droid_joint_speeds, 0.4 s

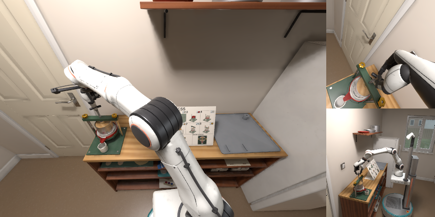R joints -46 30 65 -30 59 8, 605 526 324, 0 0 -100, 89 45 0, 10, tips 22 45 176, 22 88 178, 9 64 89, -14 61 79, -31 59 72. Torso joints 519. Base. Camera 26 151 774, 75 -7 -65, -9 -100 0

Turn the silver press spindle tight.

[0.00, 0.00, 0.00, 0.00, 0.00, 0.00, 0.74, -0.002, -0.044, 0.000, -0.002, 0.046, 0.000, 0.000, -0.004, 0.023, 0.001, -0.009, 0.023, -0.001, -0.006, 0.016, 0.000, 0.000, 0.000, 0.000]
